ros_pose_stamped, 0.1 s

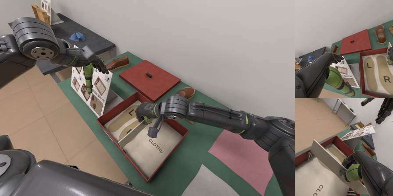R 352 109 133, 2 7 -100, 33 94 7, 0, tips 16 38 124, 21 53 125, 4 51 125, -13 48 122, -27 49 109. L 388 301 310, -1 0 -100, -100 1 1, 96, tips 15 12 123, 21 -106 124, 4 -106 125, -13 -107 122, -28 -104 102. Base. Head 15 49. Camera 97 23 618, 63 17 -76, 26 -96 0
right_pose: {position: {x: 0.3520, y: 0.1093, z: 0.1327}, orientation: {x: 0.167, y: 0.985, z: 0.035, w: 0.003}}
right_gripper: {position: 0.0000}
right_thumb: {thumb_x: 0.0156, thumb_y: 0.0380, thumb_z: 0.1240}
right_index: {index_x: 0.0209, index_y: 0.0527, index_z: 0.1254}
right_middle: {middle_x: 0.0044, middle_y: 0.0508, middle_z: 0.1248}
right_ring: {ring_x: -0.0126, ring_y: 0.0481, ring_z: 0.1216}
right_little: {little_x: -0.0275, little_y: 0.0492, little_z: 0.1090}
left_pose: {position: {x: 0.3881, y: 0.3012, z: 0.3103}, orientation: {x: 0.705, y: -0.710, z: -0.002, w: 0.002}}
left_gripper: {position: 0.0960}
left_thumb: {thumb_x: 0.0150, thumb_y: 0.0120, thumb_z: 0.1231}
left_index: {index_x: 0.0211, index_y: -0.1057, index_z: 0.1242}
left_middle: {middle_x: 0.0040, middle_y: -0.1062, middle_z: 0.1253}
left_ring: {ring_x: -0.0126, ring_y: -0.1069, ring_z: 0.1215}
left_little: {little_x: -0.0282, little_y: -0.1044, little_z: 0.1022}
base: {forward: 0.0000, left: 0.0000, turn_left: 0.000}
head: {pan: 0.266, tilt: 0.864}

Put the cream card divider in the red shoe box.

right_pose: {position: {x: 0.3520, y: 0.1100, z: 0.1306}, orientation: {x: 0.167, y: 0.985, z: 0.035, w: 0.003}}
right_thumb: {thumb_x: 0.0164, thumb_y: 0.0541, thumb_z: 0.1177}
right_index: {index_x: 0.0199, index_y: 0.0407, index_z: 0.1201}
right_middle: {middle_x: 0.0040, middle_y: 0.0474, middle_z: 0.1226}
right_ring: {ring_x: -0.0122, ring_y: 0.0460, ring_z: 0.1205}
right_little: {little_x: -0.0273, little_y: 0.0500, little_z: 0.1090}
left_pose: {position: {x: 0.3881, y: 0.3013, z: 0.3103}, orientation: {x: 0.705, y: -0.710, z: -0.002, w: 0.002}}
base: {forward: 0.0001, left: -0.0001, turn_left: 0.000}
